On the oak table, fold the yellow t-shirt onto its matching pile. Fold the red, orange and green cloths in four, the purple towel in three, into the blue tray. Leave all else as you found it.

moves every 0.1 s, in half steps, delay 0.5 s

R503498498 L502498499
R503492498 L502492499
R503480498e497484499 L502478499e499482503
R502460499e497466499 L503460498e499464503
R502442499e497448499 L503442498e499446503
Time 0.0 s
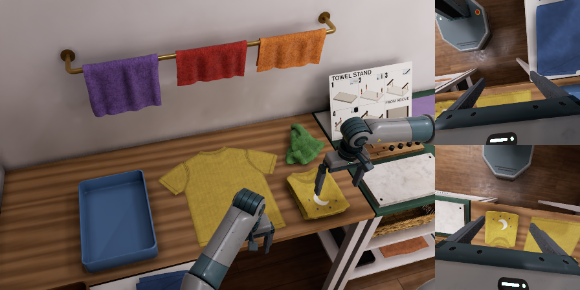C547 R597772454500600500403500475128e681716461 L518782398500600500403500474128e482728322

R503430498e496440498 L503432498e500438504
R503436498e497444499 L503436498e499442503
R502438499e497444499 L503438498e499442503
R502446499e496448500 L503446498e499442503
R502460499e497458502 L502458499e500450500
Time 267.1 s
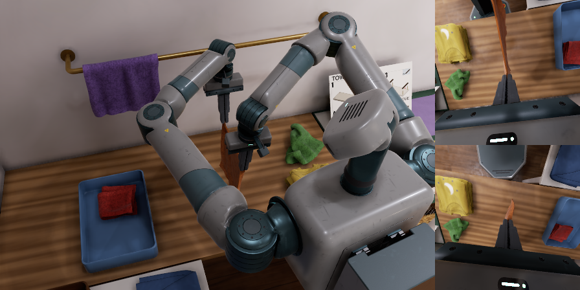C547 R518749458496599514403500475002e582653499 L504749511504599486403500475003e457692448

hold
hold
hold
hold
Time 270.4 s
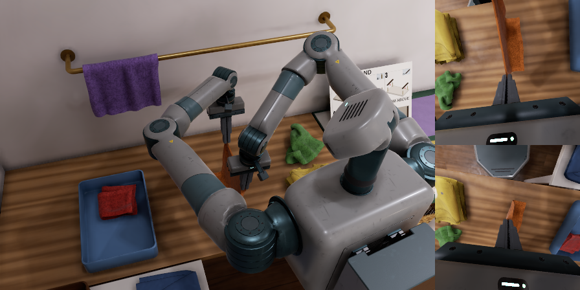C547 R521776458496599514403500475002e576671503 L507776512504599486403500474003e460708449

R553536509 L550534511
R551538510 L550536511
R550536508 L545532512
R535526504 L534524509
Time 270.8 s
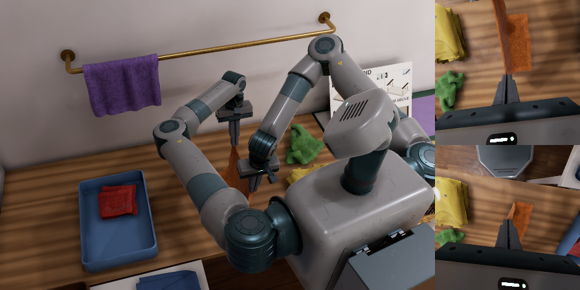C547 R529782461496599514403500475002e581675506 L515782514504599486403500475003e466711452

R523516499 L519512504
R510506496
hold
hold
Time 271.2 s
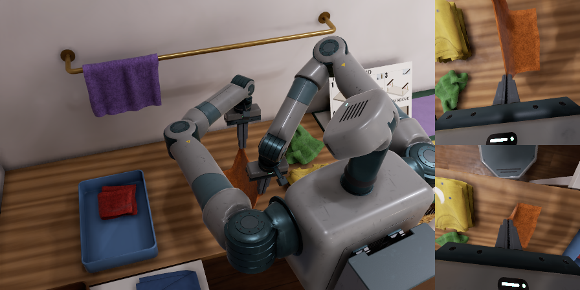C547 R537788463496599514403500475002e587679509 L522788516503599486403500474003e473715455

R487502491499500498500 L483498496501500497500
R474504488500500496500 L470500493502500496500e471498488
R460506485500500493500 L456502490503500493500
R453508482501500490500 L450504489504500491500
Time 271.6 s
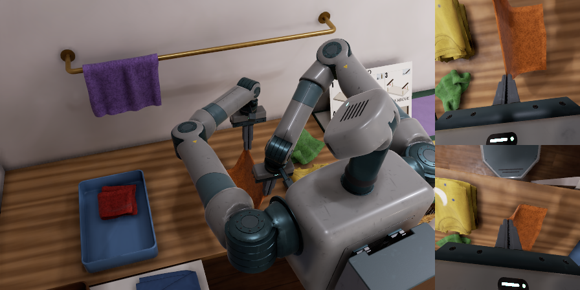C547 R541791464496599514403500475002e590682510 L527791518504599486403500475003e477717456

R453510482502500489500e435504472 L449508487504500491500
R456514483502502489500 L454512487504498488500
R459516483502500489500 L454514487504498488500
R459518483502500489500 L456516487504498488500
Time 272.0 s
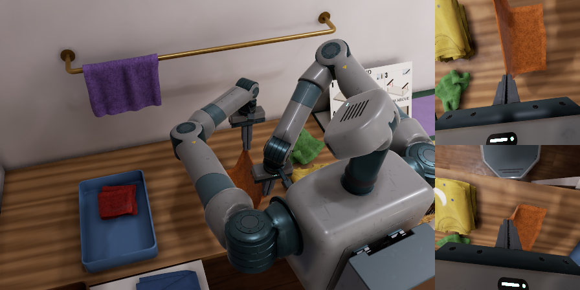C547 R540791463497599514403500475002e588682510 L525792517504599486403501474003e476717455

R459520483502500489500 L456518487504500488500
R459522483501500487500 L456518487504500488500
R462524484501500487500 L458520489504500488500
R464526485501502487500 L462524489504498488500
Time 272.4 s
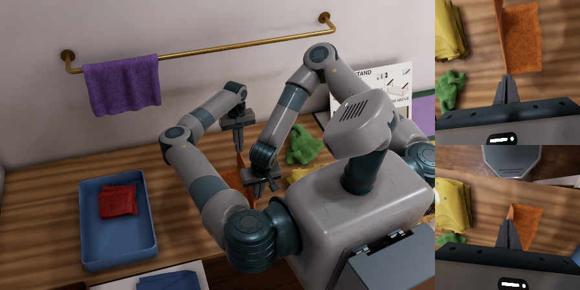C547 R532793462502599516403506475002e578682505 L518793516510599488404506474003e468718451

R467530485503502486500 L463528490504498488500
R467532485503500486500 L463530490506498487500
R468532487503500486500 L465530489506500487500
R465532486504500488500e458550467 L465528489506500487500e480520480
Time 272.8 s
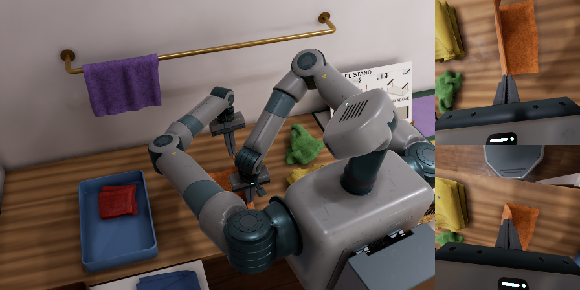C547 R525796460508598517404513476002e569685500 L511796514516598489404513474003e460721446

R467532485504500488500e467568471 L465528489504498488500e476520473
R465532486504500488500e473580472 L465530489504498488500
R469534489503500486500e477586472 L466532491506498487500
R471534488503500486500e474574467 L467530493506498487500
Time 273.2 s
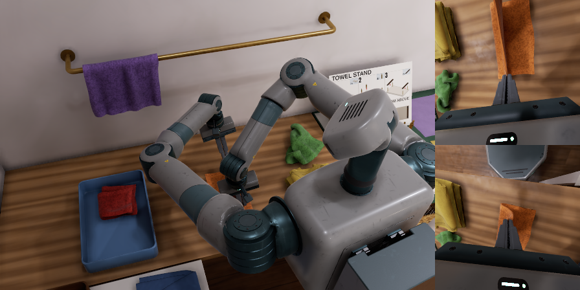C547 R519800458516597519405520477002e560690495 L505801512523597491406520473003e455725441

R474536488503500486500e474576462 L469532491505498485500
R474538488503500486500e473576458 L470534490505498485500
R474538488503500486500e470570453 L470534490505498485500
R474538488505502485500e471572447 L471536492505498485500
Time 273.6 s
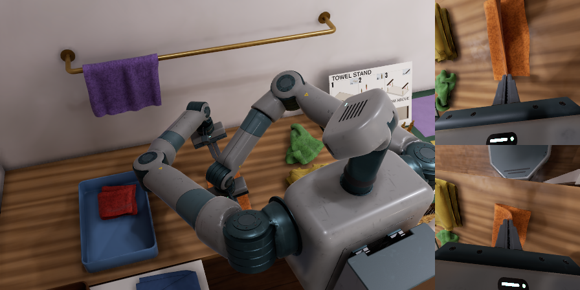C547 R514805456522595521406526478002e554699490 L500805511529595493407526474003e450729436

R474538488505500485500e471574443 L472534494505498485500
R476536489505500485500e473566442 L474534493506500487500
R485526491502500489500 L481524493505500490500
R493514493
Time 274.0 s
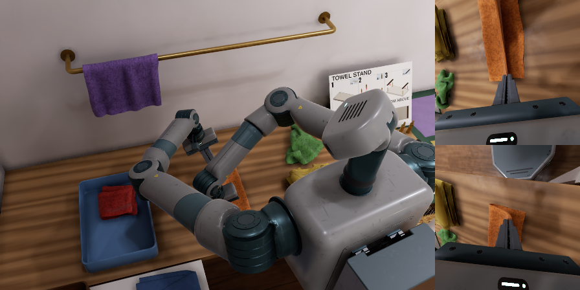C547 R508811455530593522409535479002e550710484 L494811509537593495410535474002e448733431

hold
hold
hold
hold
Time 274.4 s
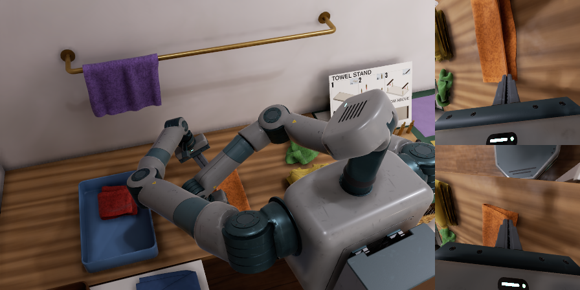C547 R503817454538589524412543480002e545721476 L489817508545589497414543474002e447738428

R508498497500500500528 L507494503501498502528
R512496500 L511492502
R513494501 L511492502500500500500
L510494501
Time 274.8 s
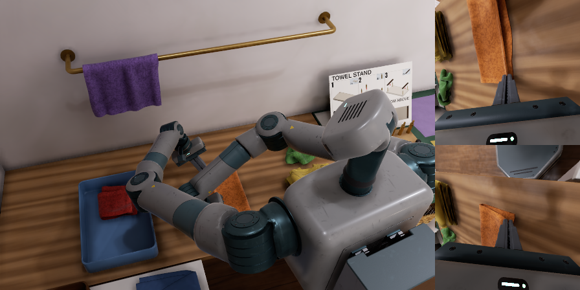C547 R502819453540588525413545481002e544723473 L488819508548588498415546475002e446739426

hold
hold
hold
hold
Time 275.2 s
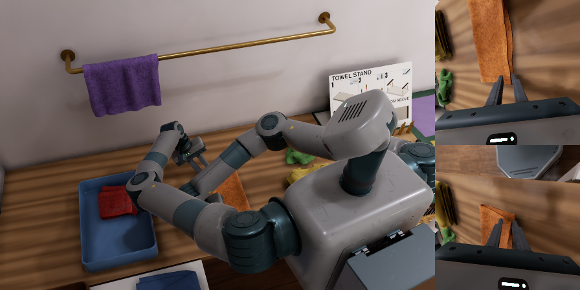C547 R502819453540588525413545481026e544723473 L488819508547588499415545474024e446739426

hold
R504498500 L503498498
hold
R504498500 L504498500
hold
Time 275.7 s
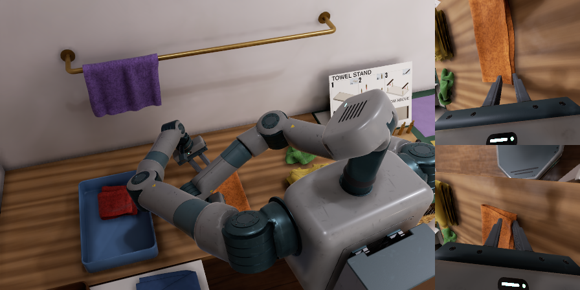C547 R503818454540588525413545481030e544723474 L489818508548588498415546474030e447739427

hold
R480480494491500513500 L480478491501500516524
R462462489486500523500 L460462485501502528500
R471450495484500527500 L464456487506514532500
R496450500486498523500 L483464492509528525500
R518452510488500519500 L502470499512538519500
R529452512490500518500 L510474501512542516500
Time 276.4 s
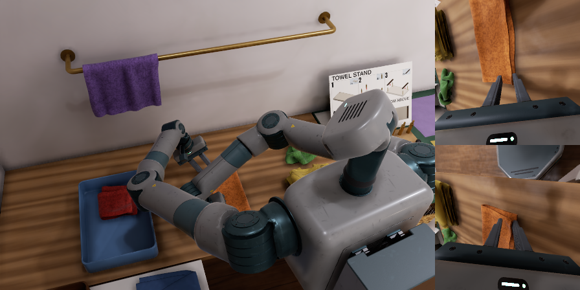C547 R504818454540588525413545481030e544723474 L489818508547588498415545474032e447739427

R532452513490500518500 L511474502512542516500
R534452512489500516500 L513476501512544516500
R534454512491500515500 L513474501512544516500
R536454515491500515500 L514474503512544516500
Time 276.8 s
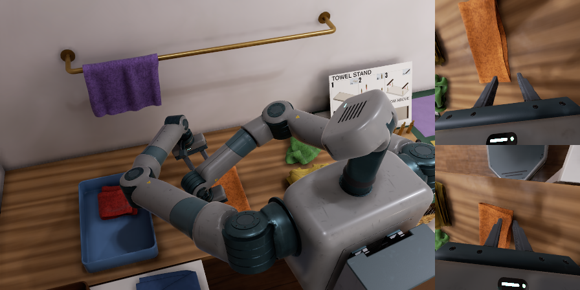C547 R500811453528594518408531477030e549718481 L484813507533594498407533483054e443733426

R550456527494500513500 L515480502510542512500e508476521
R566460541495500510500 L515488502506542510500e514482522
R581462553495500508500 L517492501504542507500
R591466558496500505500 L519496500503544505500
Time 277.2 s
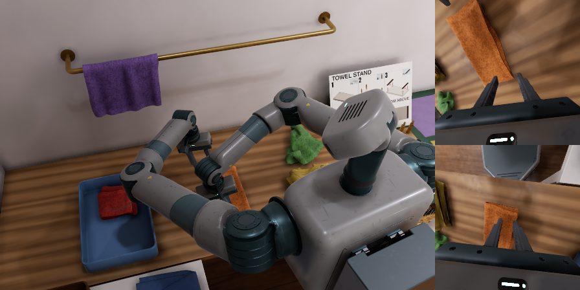C547 R504804455518598513405521476030e558713491 L485809507525597498403525508054e443730428

R595466561498500504500 L519496500503542505500
R593466562498500504500 L517498501503542505500
R594466563499500506500 L517498501500542504500
R594466563499500506500 L517498501500544504500
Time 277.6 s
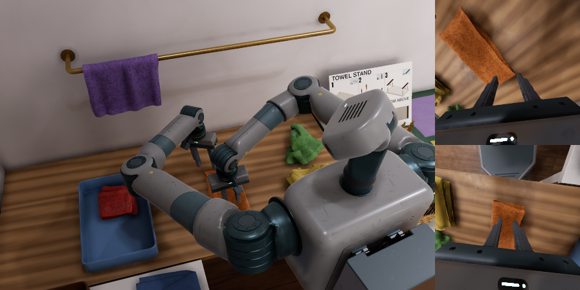C547 R511798459511599510404513475030e569709500 L487806508518598499406518529054e443726431

R594466563499500506500 L519498500500542504500
R596468562 L517498501503542505500
R594468563498500504500 L517498501503542505500
R594466563498500504500 L517498501503542505500
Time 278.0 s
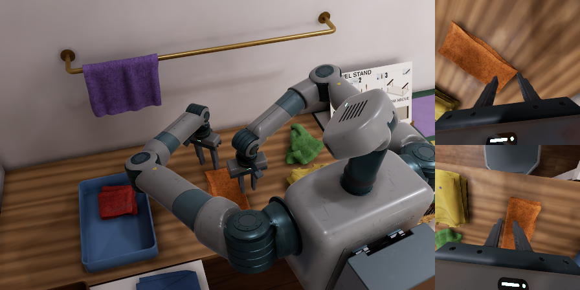C547 R525793469508599508404510475030e587704509 L490806508515599497415514551054e446725433

R593466562499500506500 L516498499503542505500
R593466562e634470498 L516498499502542503500e520490520
R594466563500500504500e631468490 L517496501502542503500
R593468562499500503500 L517496501502542503500
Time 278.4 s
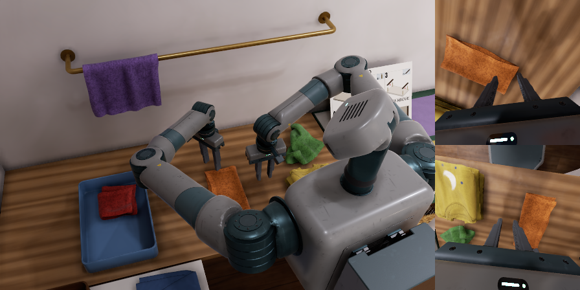C547 R542787480505600507403506475030e608700515 L493806509511599494431512571054e449725436

R593468562499500506500 L515498502502542506500
R588468558 L514498500502542506500
R564476542 L512498500502530503500
L506498498
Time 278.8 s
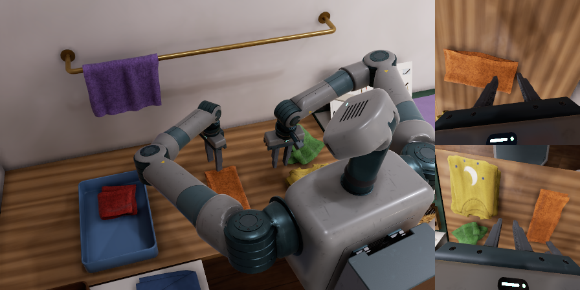C547 R556782491501600506403503475030e630696516 L495806509507600493449509586054e451724439

R513492509500500500500
R503496501 L498500497500502500500
L498498497
hold
